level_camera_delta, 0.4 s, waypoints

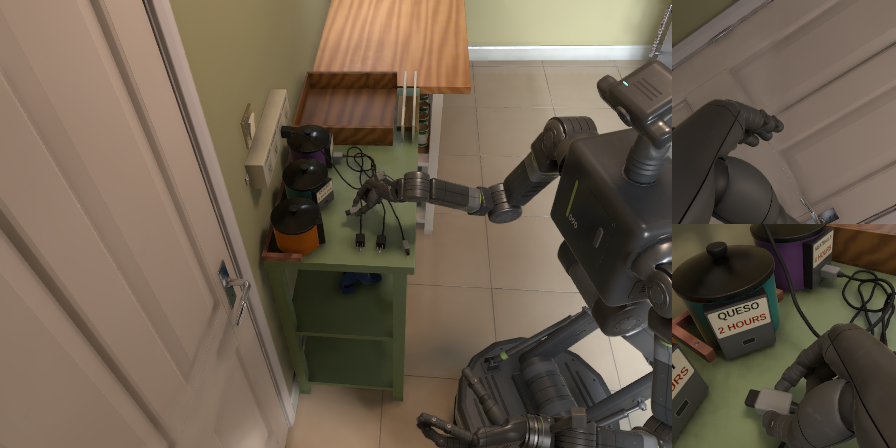R -25 1146 1115, -64 75 -16, -23 1 97, 8, tips 15 30 125, 15 62 126, 7 45 62, -10 43 56, -22 42 50. L 124 915 427, -69 -16 70, 71 2 70, 96, tips 15 12 123, 21 -106 124, 4 -106 125, -13 -107 122, -28 -104 102. Base. Camera 2056, -5 73 68, 100 7 0

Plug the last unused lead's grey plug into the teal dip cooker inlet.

R475504513500554499492t502515496i502486496m500500500r500500500l500500500 L500500499500500500500 B500500500
